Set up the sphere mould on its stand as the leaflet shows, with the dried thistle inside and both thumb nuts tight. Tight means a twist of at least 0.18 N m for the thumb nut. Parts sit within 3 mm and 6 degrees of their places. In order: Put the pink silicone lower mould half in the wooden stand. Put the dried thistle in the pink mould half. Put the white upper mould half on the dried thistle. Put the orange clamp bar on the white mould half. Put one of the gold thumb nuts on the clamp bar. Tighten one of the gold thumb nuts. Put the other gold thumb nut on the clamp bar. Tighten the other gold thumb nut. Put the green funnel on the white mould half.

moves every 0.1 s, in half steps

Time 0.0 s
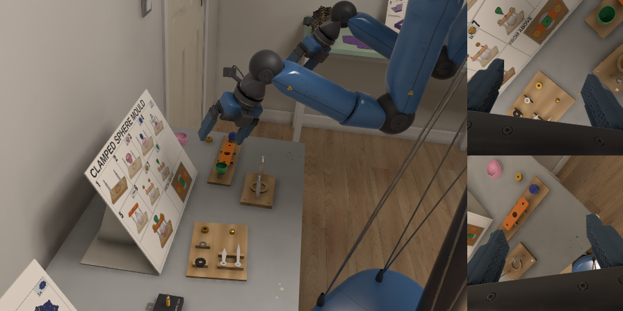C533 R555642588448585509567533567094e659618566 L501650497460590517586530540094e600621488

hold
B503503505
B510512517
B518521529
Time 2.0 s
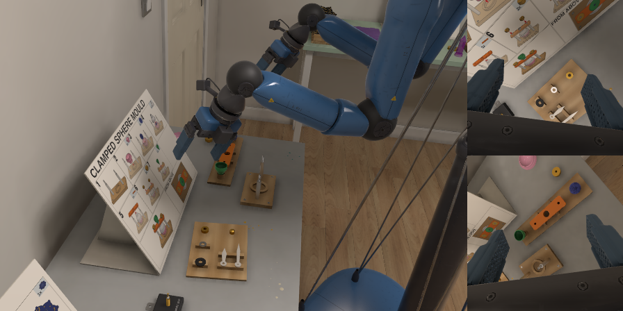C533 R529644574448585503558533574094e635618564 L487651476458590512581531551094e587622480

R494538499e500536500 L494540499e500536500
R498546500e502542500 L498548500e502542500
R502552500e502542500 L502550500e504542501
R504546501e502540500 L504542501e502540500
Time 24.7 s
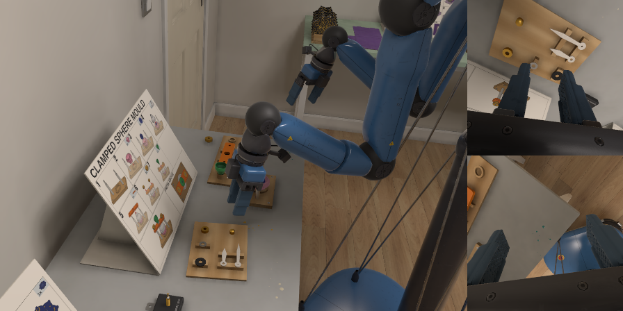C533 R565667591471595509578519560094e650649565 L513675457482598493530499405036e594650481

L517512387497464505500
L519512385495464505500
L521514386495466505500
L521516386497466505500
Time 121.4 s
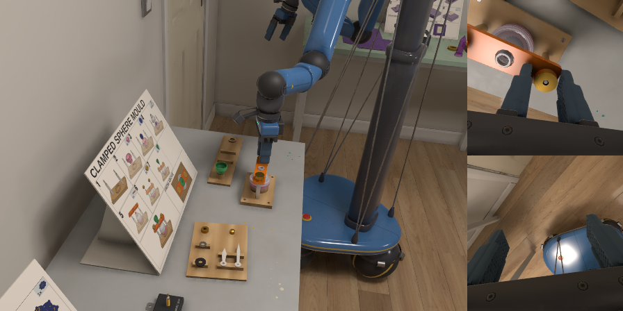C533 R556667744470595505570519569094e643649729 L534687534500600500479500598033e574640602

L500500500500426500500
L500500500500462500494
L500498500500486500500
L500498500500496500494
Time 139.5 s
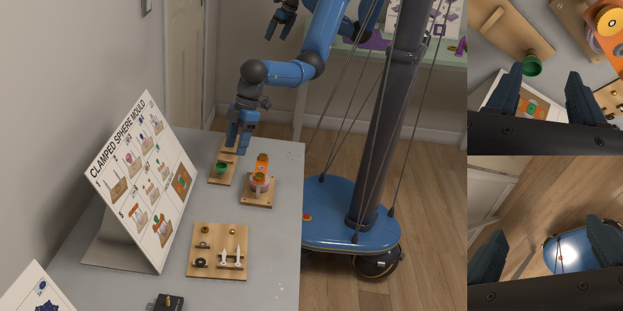C533 R556667744470595505570519569094e643649729 L512682535483596478551489415052e572642610

L463526500501446525500
L476528499500466516500
L488518499500482508500
hold
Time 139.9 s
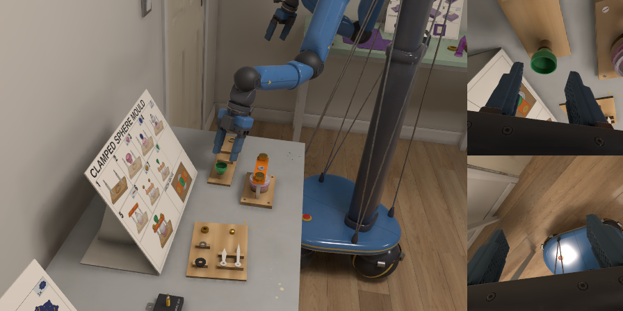C533 R556667744470595505570519569094e643649729 L505688535478593470580500440052e571643612

L500498500
hold
hold
hold
L497516497500500500497
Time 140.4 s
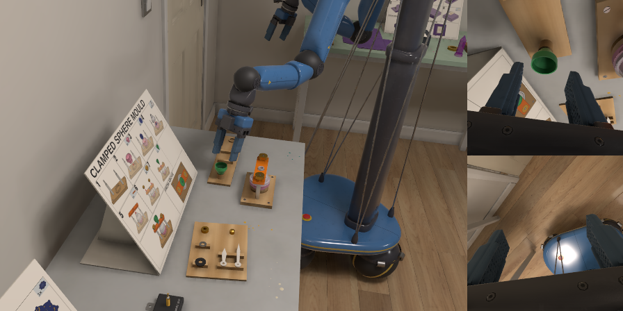C533 R556667744470595505570519569094e643649729 L505688535478593470580500440052e571643612

L495530497
L493532494
L493528492
L493526492
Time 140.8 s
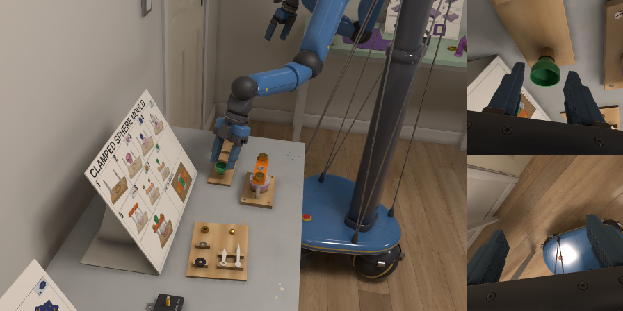C533 R556667744470595505570519569094e643649729 L503695534478593470580500440049e570642611

L495522495500500500497
L498512498
hold
hold
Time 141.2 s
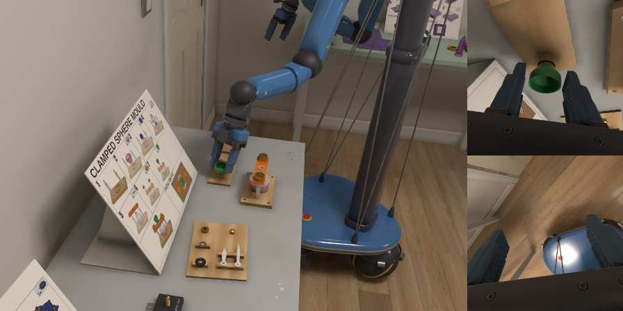C533 R556667744470595505570519569094e643649729 L503698533478593470580500440046e570642610

L500500500500500500497
hold
L500500500500500500497
hold
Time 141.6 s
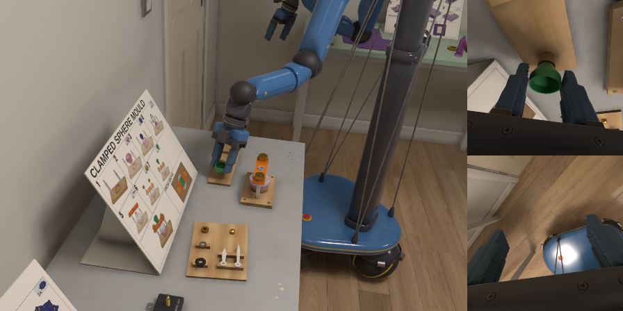C533 R556667744470595505570519569094e643649729 L503698533478593470580500440040e570642610

L500498500500500500497
hold
L500500500500500500497
L500500500
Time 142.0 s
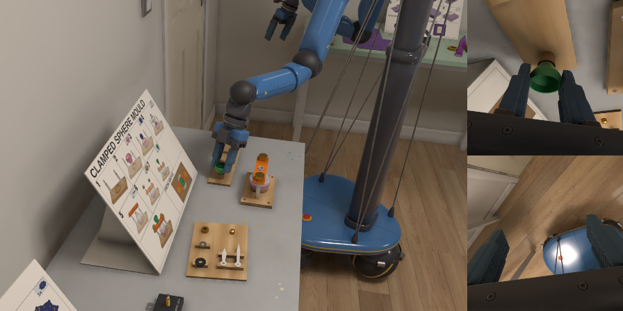C533 R556667744470595505570519569094e643649729 L503698533478593470580500440036e570642610

L500500500500500500497
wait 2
L500480500
L502454498
L505428497500498500500
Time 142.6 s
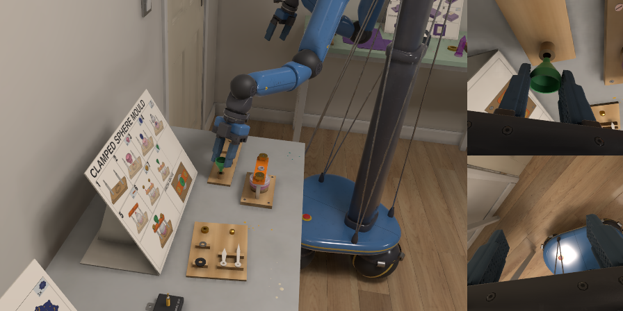C533 R556667744470595505570519569094e643649729 L503691533478593470580500440036e570642610

L513412495500494500500
L536418483502484500500
L561436472502474498500
L575462465500468498500
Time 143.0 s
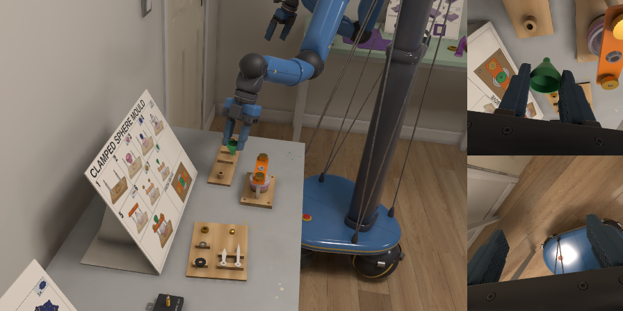C533 R556667744470595505570519569094e643649729 L513675529482593468588500452036e571641608

L579484464500464500500
L579496464500464500500
L575500467500466500500
L554514477498476500500
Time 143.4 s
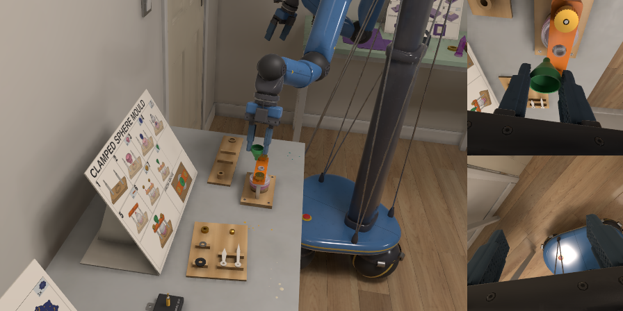C533 R556667744470595505570519569094e643649729 L529675522490593465597501476036e575642607

L530524486498486498500
L511516494
L502504498500498500500
L500500500
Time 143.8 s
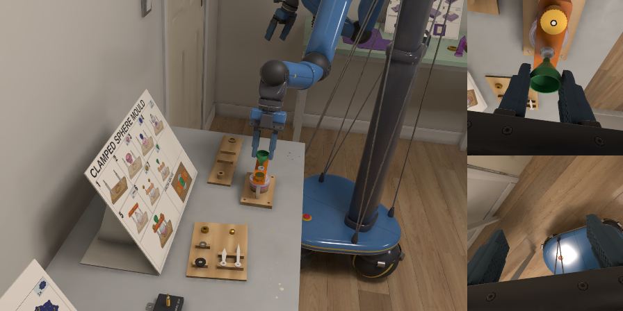C533 R556667744470595505570519569094e643649729 L531678520493593464598500480036e576643608

hold
hold
L500506500
L500512500498500500500
L500514500
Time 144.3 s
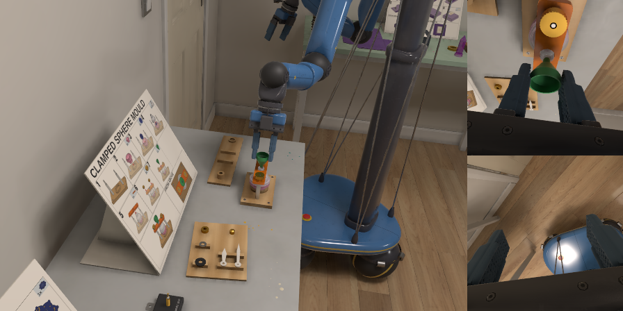C533 R556667744470595505570519569094e643649729 L531679520493593463598500480036e577643608

L500512500
L502510500
L502510500
L500510500
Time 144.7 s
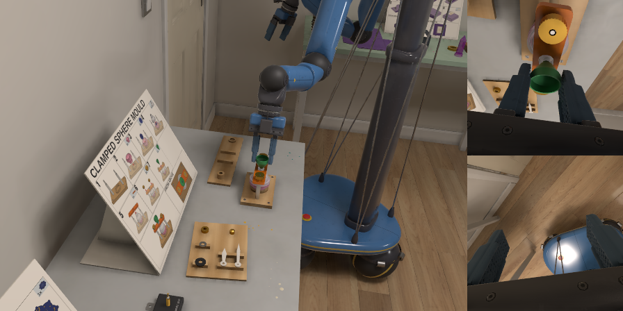C533 R556667744470595505570519569094e643649729 L532682520493593463598500480036e577643609

L500508500
L500506500
hold
hold
hold
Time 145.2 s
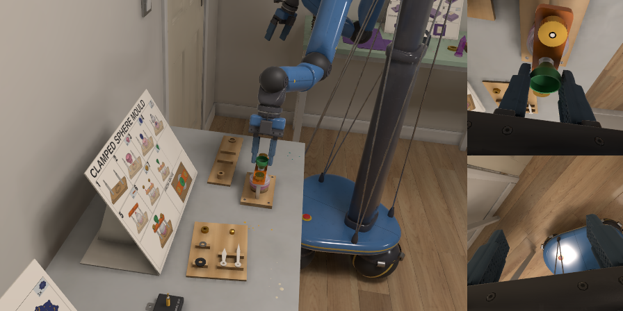C533 R556667744470595505570519569094e643649729 L532682520493593463598500480036e577643609

L500502500500500500508
hold
hold
hold
hold
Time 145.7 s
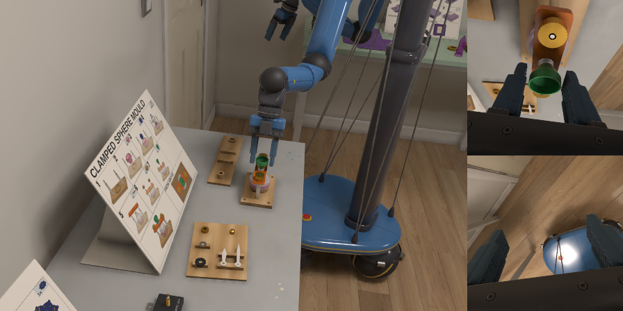C533 R556667744470595505570519569094e643649729 L532683520493593463598500480044e577643609

hold
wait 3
L500478500
L503454505500500500540
L513436523500500500540
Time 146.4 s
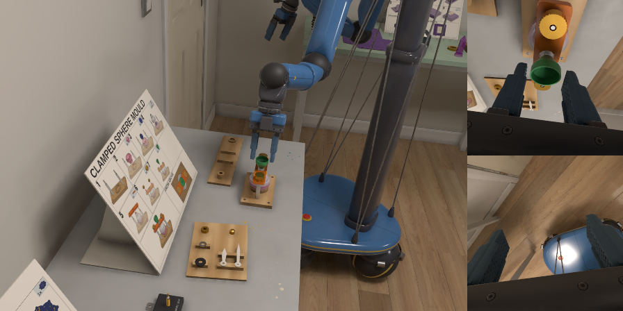C533 R556667744470595505570519569094e643649729 L532678521493592463598500480044e577643609

L528430549502500498540
L538436570502500498540
L543448577500500500540
L537462563500500500535
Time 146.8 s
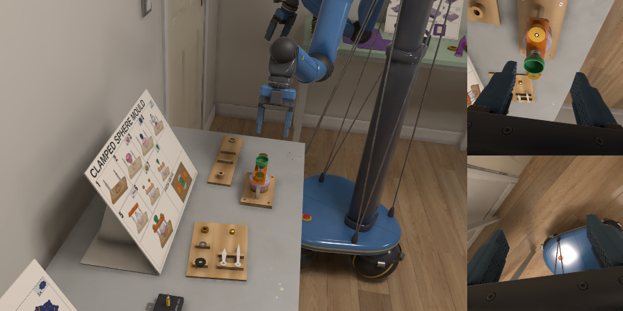C533 R556667744470595505570519569094e643649729 L539664534492593463598500480074e581646616

L525474544
L514488521
hold
L500502500
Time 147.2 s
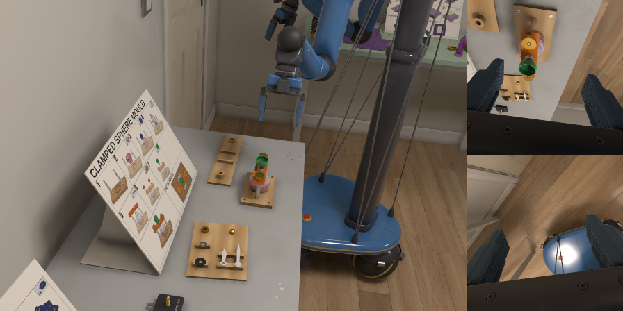C533 R556667744470595505570519569094e643649729 L543661540493593463598500480094e584647620

hold
hold
hold
hold
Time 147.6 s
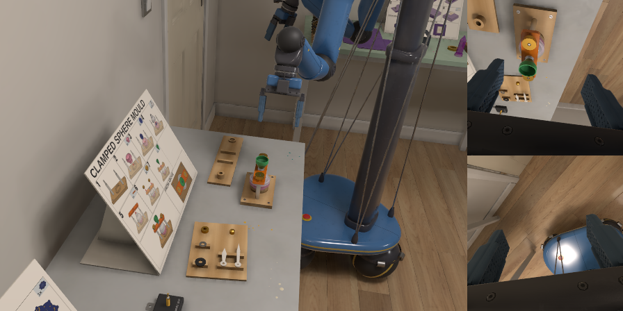C533 R556667744470595505570519569094e643649729 L542661540493593463598499480094e583647620

hold
hold
hold
hold
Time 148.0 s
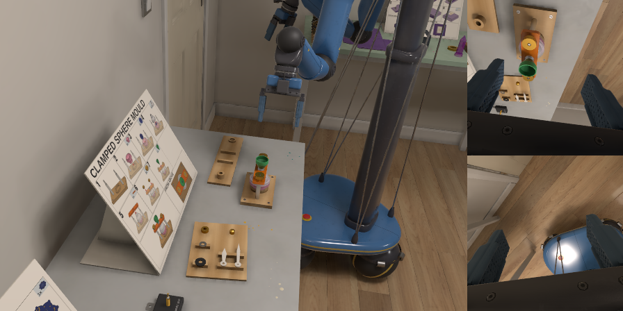C533 R556667744470595505570519569094e643649729 L542661540493593463598499480094e583647620

hold
hold
hold
hold
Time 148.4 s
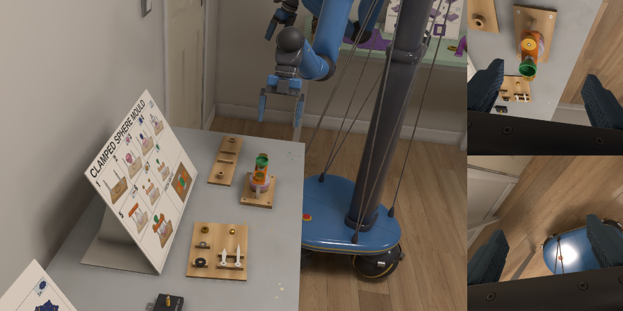C533 R556667744470595505570519569094e643649729 L542661540493593463598499480094e583647620

done
